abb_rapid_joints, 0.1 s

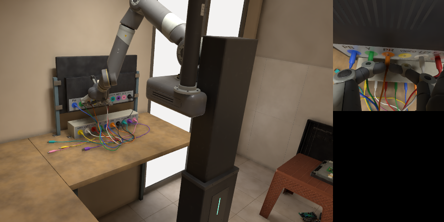R joints 0 57 16 111 36 -42 75, 711 125 186, 71 3 -71, 4 -100 0, 5, tips 0 -18 158, 30 125 156, 0 11 159, -30 122 160. Torso joints 981. Base. Camera -623 775 675, 69 -65 -33, -66 -74 8
MoveAbsJ [0.2,57.0,16.4,111.3,35.7,-42.1,75.2], vmax, fine, tool0;
g_MoveTo 4.9;
Set_thumb [0.0,-17.6,158.3];
Set_index [30.3,125.3,156.3];
Set_middle [0.0,10.6,158.9];
Set_ring [-30.3,121.8,159.5];
Set_torso [981.2];
Set_base [0.0,0.0,0.0];

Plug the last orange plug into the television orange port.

MoveAbsJ [0.6,57.4,16.8,111.8,35.2,-43.9,76.4], vmax, fine, tool0;
g_MoveTo 17.7;
Set_thumb [0.0,-20.3,157.5];
Set_index [30.3,125.6,155.9];
Set_middle [0.0,20.7,159.2];
Set_ring [-30.3,127.2,154.2];
Set_base [0.1,0.0,0.0];
